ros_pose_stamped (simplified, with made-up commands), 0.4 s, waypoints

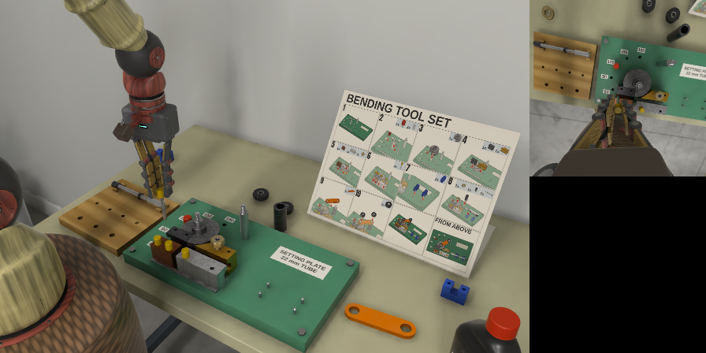R 357 117 191, 0 1 -100, 48 -88 -2, 14. Base. Camera -3 -655 754, 53 65 -55, 76 -65 -3
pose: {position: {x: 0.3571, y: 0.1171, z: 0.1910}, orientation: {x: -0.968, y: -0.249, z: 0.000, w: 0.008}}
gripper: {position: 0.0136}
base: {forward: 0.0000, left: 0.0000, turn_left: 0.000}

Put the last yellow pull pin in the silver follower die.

pose: {position: {x: 0.3635, y: 0.0201, z: 0.1901}, orientation: {x: -0.969, y: -0.249, z: 0.002, w: 0.000}}
gripper: {position: 0.0000}
